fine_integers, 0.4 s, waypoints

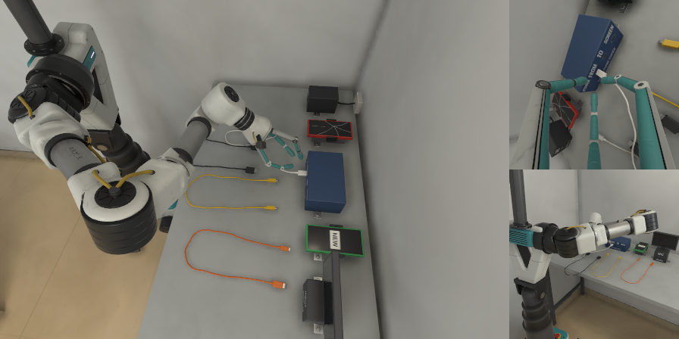R 665 -190 95, 67 -13 -73, -70 21 -68, 33, tips 0 -22 199, 20 11 200, -21 12 200. Base. Camera 553 -659 781, -1 54 -84, 100 -3 -3
66502,-19000,9478,-15429,20113,-7489,3326,0,-2217,19942,1950,1121,19977,-2104,1241,19968,0,0,0

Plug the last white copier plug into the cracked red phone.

65295,-12510,9464,-11796,25378,-4821,3219,0,-2240,19948,1974,1111,19898,-1973,1162,19956,0,6,-3
